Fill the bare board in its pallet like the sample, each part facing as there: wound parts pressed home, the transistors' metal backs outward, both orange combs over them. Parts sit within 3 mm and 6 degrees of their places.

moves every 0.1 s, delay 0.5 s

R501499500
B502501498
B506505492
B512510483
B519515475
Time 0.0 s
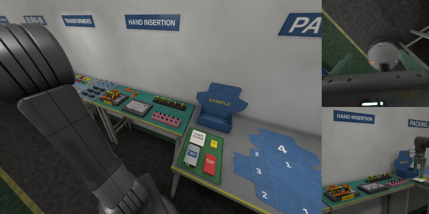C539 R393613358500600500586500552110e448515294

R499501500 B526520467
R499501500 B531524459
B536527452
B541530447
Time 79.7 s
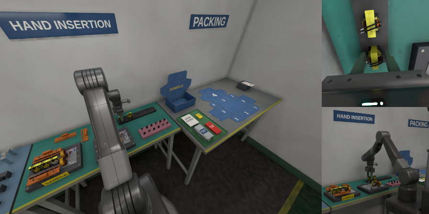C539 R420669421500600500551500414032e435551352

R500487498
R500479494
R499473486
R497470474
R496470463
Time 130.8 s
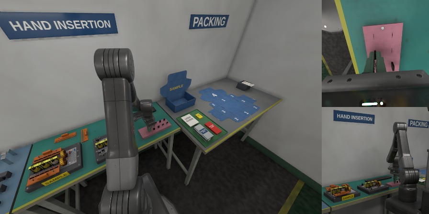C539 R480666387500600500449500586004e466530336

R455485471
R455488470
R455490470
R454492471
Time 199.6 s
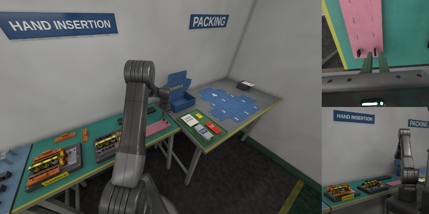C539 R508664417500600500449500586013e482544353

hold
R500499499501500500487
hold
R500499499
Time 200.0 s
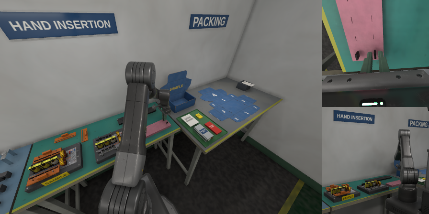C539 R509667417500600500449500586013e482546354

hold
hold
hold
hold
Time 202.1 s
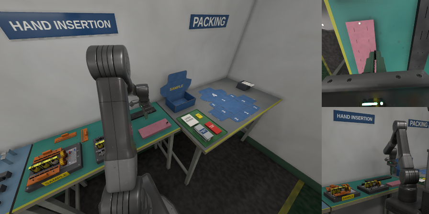C539 R469647401500600501449500586004e461526330

R453495478
R452499479
R454504479
R461513482
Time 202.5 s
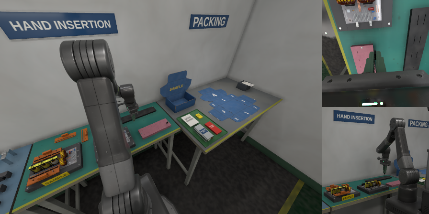C539 R448643392500600501449500586004e454523322

R469521486
R482527492
R494528497
R500525499
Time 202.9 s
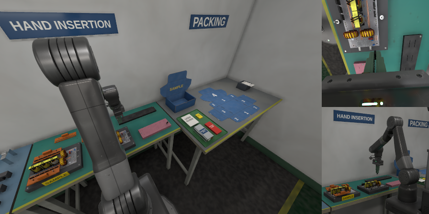C539 R427642384500600501449500586004e446522316

R501520499500500500500
R501514499
R501508499
R500503500
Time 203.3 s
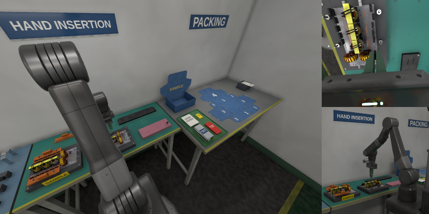C539 R416652379500600500449500586004e438526321

hold
hold
hold
hold
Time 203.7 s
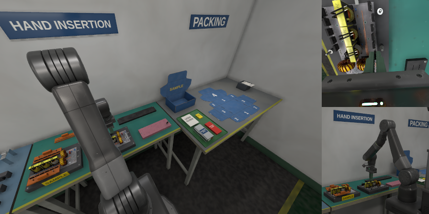C539 R416660379500600500449500586004e436529324

hold
R502500500
hold
hold
R501499499
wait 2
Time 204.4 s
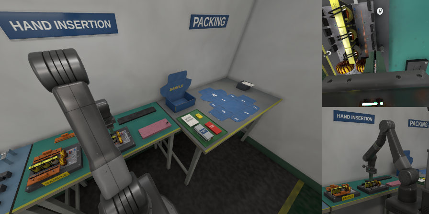C539 R416661379500600500449500586004e435529325

R500502499
R500505499
R500505499
R501503499
R501502499
R500503499
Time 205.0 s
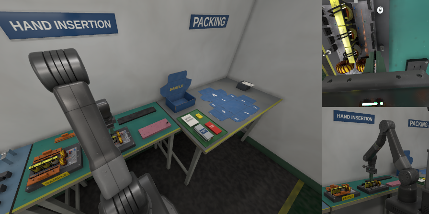C539 R417661379500600500449500586004e435529325

R500503499
R501503499
R501501499
hold
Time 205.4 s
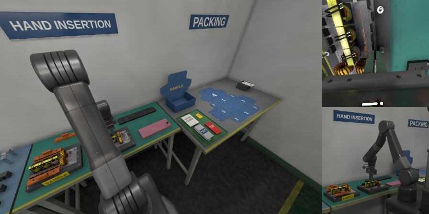C539 R417663379500600500449500586004e435530326

hold
R500500499500500500510
R500500499500500500506
hold
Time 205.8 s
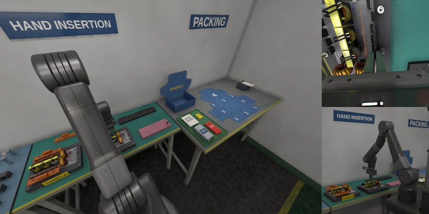C539 R417664379500600500449500586004e434531327

hold
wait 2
R501496500
R501490499
R501481499
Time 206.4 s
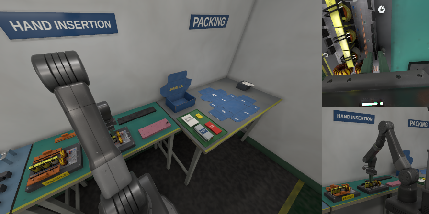C539 R416664379500600500449500586009e434531327

R501472500
R511468503
R527469507
R540475511500500500504
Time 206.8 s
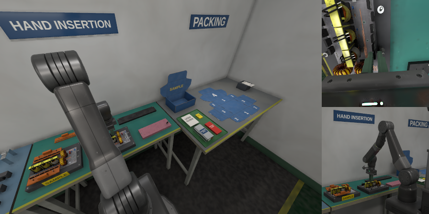C539 R417663379500600500449500586009e435530326

R547484514
R550492515
R551496515
R551498514
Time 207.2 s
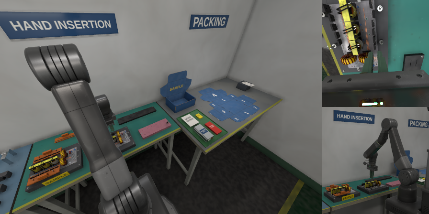C539 R422650380500600500449500586009e442524320

R551499514
R550500515
R550501515
R551501514
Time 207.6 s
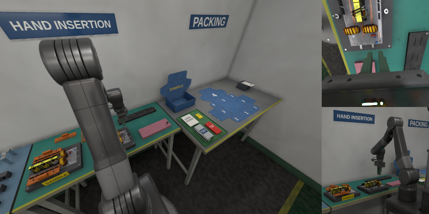C539 R443646387500600500449500586013e452523321

R551501514
R550502515
R550503515
R550505514
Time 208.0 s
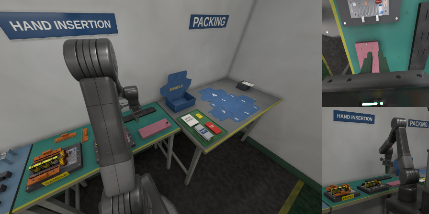C539 R465646393499600500449500586013e461524326

R549507514
R547511513
R544517513
R536521510
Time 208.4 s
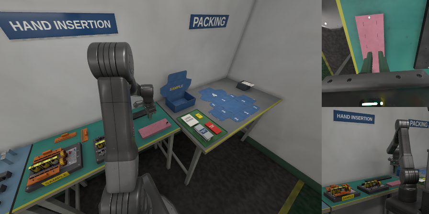C539 R487647400499600500449500586013e470527332

R523523506
R512521503
R504515500
R501508499
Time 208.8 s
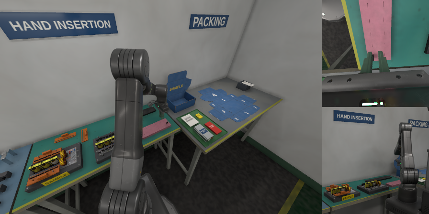C539 R508652406499600500449500586013e481533341

hold
R499500499
hold
hold
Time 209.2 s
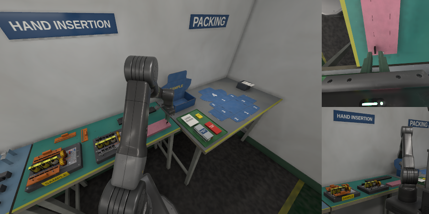C539 R515661408500600500449500586013e485539347

hold
hold
R499499498
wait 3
R500503499
R500508499
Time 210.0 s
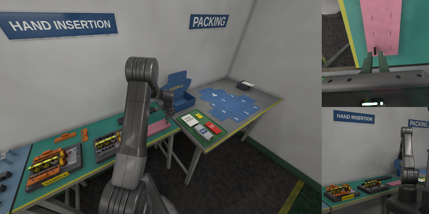C539 R514662408500600500449500586013e485539347

R500509498
R500508498
R500505499
R500503499
R499501499
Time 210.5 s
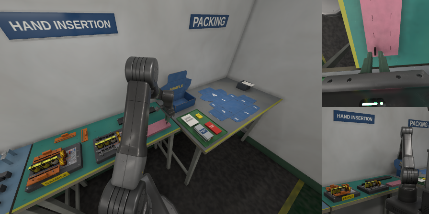C539 R514663408500600500449500586013e485540348

R499500499
hold
R500499499500501500487
hold
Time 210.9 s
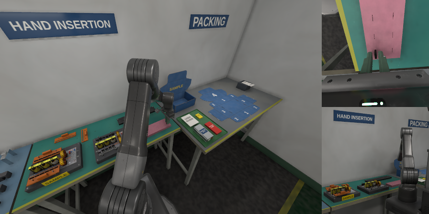C539 R514667408500600500449500586013e485542349

R500499499500500500500
hold
hold
hold
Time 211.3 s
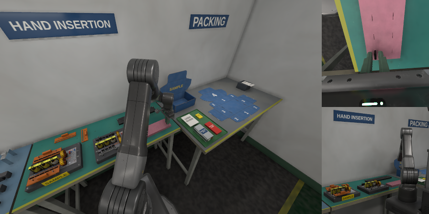C539 R514667408500600500449500586013e485542350

hold
R500493499
R499486498
R494478495
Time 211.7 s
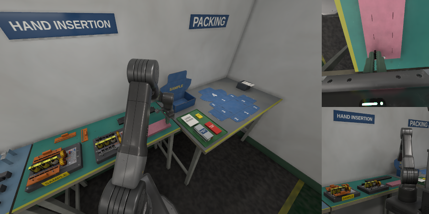C539 R514667408500600500450500586004e485542350

R487474491
R476472485
R466474478
R459478474
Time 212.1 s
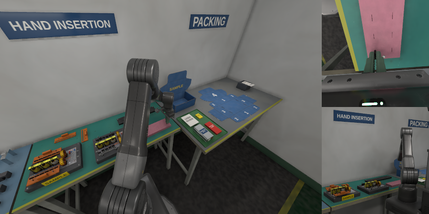C539 R514665407500600500450500586004e485540348

R457483472
R457486472
R457488472
R456490472
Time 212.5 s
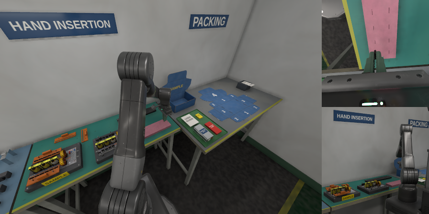C539 R505653402500600500450500586004e479532338

R455491472
R456491472
R456491472
R456492472
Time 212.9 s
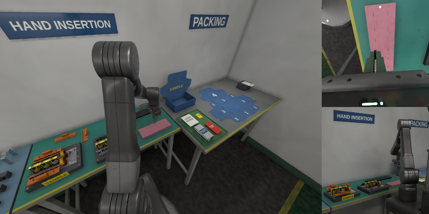C539 R486647390500600500450500586004e470523326

R456493472
R456495472
R455496472
R455500472
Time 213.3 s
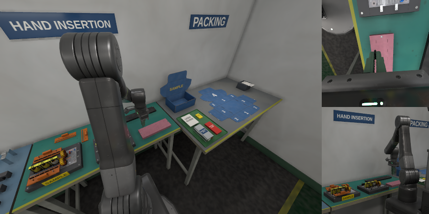C539 R467643379500600500450500586004e463518314

R457505473
R463514477
R471522482
R483528490
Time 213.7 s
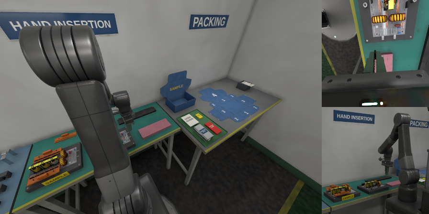C539 R447641367501600500450500586004e458516304

R494529496
R499526500
R500520500
R501514499
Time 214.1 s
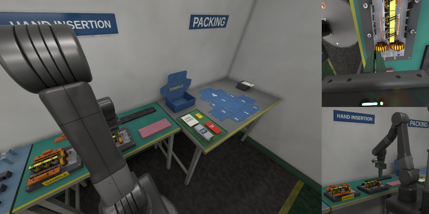C539 R431647357500600500450500586004e451516303

R501509499
hold
hold
hold
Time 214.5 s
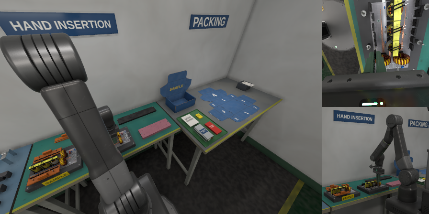C539 R429658356500600500450500586004e444520310

hold
hold
R501500500
hold
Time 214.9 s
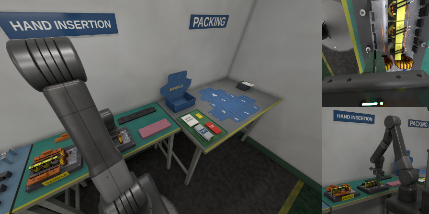C539 R430660356500600500450500586004e443521312

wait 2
R500503500
R501505500
R501505499
R500504499
R500503499
R500503500
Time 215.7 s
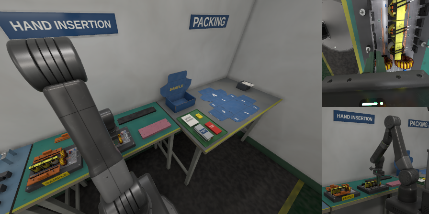C539 R430661357500600500450500586004e442522313

R501503500
R500503499
hold
hold
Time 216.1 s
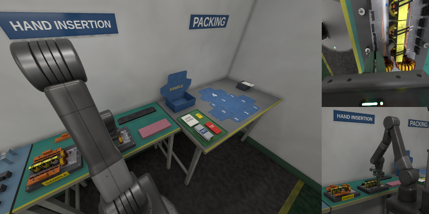C539 R430663356500600500450500586004e441523315

R501500500500500500510
R501500500500500500506
hold
R500500499
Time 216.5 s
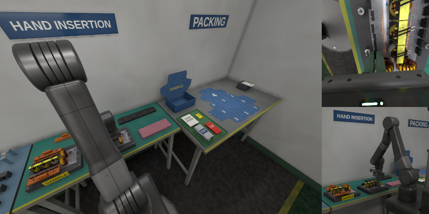C539 R430664356500600500450500586004e440523316

R500499499
R500494499
R500486499
R500476499
R497468500
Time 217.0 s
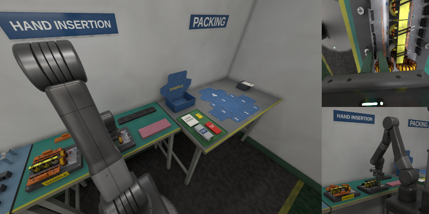C539 R430664357500600500450500586013e440523316

R483465504
R467468508500500500516
R455478511
R449489512
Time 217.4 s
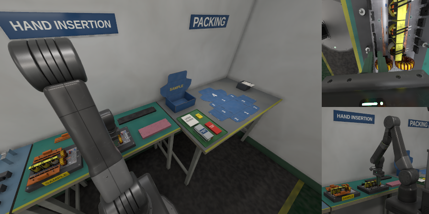C539 R430659356500600500450500586009e444521311

R447498513
R447502513
R447505512
R447507512500499501500
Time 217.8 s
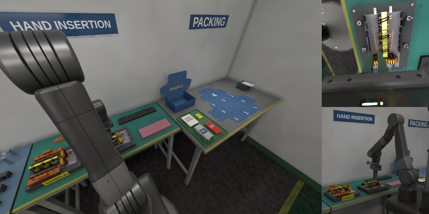C539 R417646360500600500450500586009e445518305

R447507513
R448507513
R448507512
R448507512
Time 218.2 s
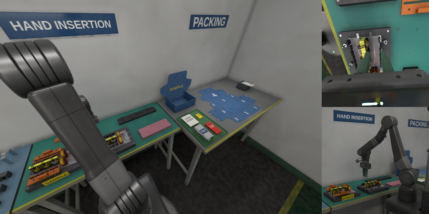C539 R394646366501600500450500586025e432524310

R448508513
R448509513
R448510512
R449511512
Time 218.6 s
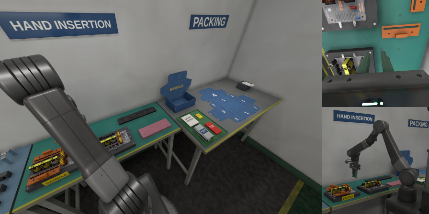C539 R371650372500600500449500586025e418534316

R451514512
R456516512
R465518509
R476519506
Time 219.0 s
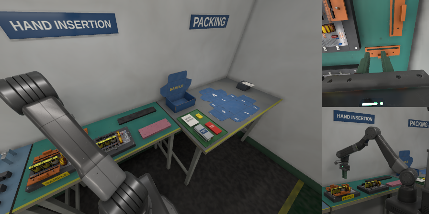C539 R348654378500600500449500586025e404547321

R488516503
R497511501
R501505500
hold
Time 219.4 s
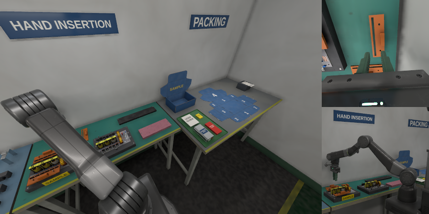C539 R329661382501600500449500586025e391565325

hold
hold
hold
hold
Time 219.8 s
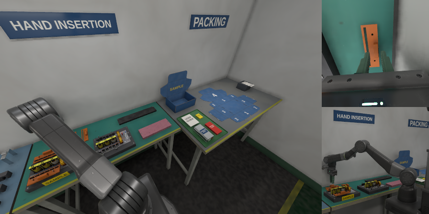C539 R325666383500600500449500586025e388571326

R502498500
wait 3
R500505500500501500500
R499510501
R499513501500501500500
